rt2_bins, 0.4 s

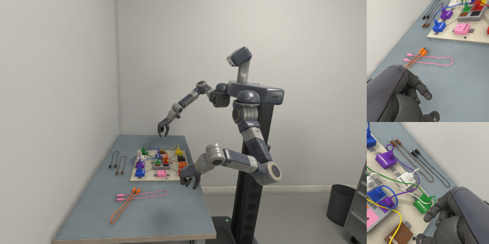R 481 -305 964, 0 0 -100, 97 26 0, 11, tips 15 28 124, 15 65 126, 6 44 74, -10 41 66, -22 39 59. L 361 368 966, -8 -12 -99, -82 58 0, 11, tips 15 -29 124, 15 -66 126, 6 -44 74, -10 -40 66, -22 -39 60. Base. Camera 504 1139 1485, -12 -96 -27, -99 11 5

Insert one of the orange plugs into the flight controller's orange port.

0 128 127 128 129 128 128 225 128 128 128 128 128 128 128 128 128 128 128 128 128 128 128 128 127 128 129 128 128 227 128 128 128 128 128 128 128 128 128 128 128 128 128 128 128 115 47 129
